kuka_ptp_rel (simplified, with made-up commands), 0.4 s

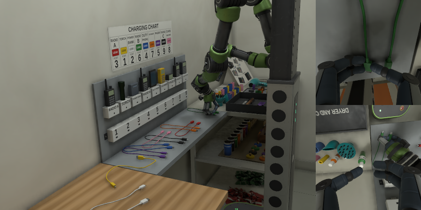R joints 9 -26 133 -37 -87 -99, 335 -323 200, 23 1 -97, 0 100 1, 21, tips 0 -20 130, 12 18 131, -12 18 131. L joints -50 24 44 46 -63 104, 329 -209 1, -19 6 -98, -36 -93 1, 9, tips 0 12 126, 12 -15 129, -12 -13 130. Torso joints 816. Base. Camera -357 1669 646, 48 -83 -27, -87 -48 -6

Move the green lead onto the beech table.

R: PTP_REL {A1 -0.17, A2 -0.18, A3 0.12, A4 -0.09, A5 0.00, A6 0.19}
L: PTP_REL {A1 2.90, A2 -9.61, A3 25.57, A4 -3.28, A5 -11.44, A6 8.36}
L: GRIP(0.0)
L: SET_thumb({thumb_x 0.0, thumb_y 4.6, thumb_z 4.7})
L: SET_index({index_x 0.0, index_y -2.3, index_z 0.7})
L: SET_middle({middle_x 0.0, middle_y -3.0, middle_z 1.0})
